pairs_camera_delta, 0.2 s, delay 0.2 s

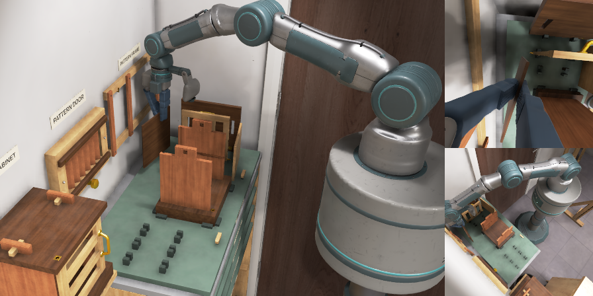R -199 -107 1652, -4 85 52, 90 26 -35, 4. Base. Camera 967, 5 -85 -52

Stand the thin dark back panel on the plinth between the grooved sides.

position x=+10 y=-46 z=-80 rotation rx=+0.2 ry=+6.3 rz=+3.7 grip=-4 | base forward=+0 left=+0 turn_left=+0.0
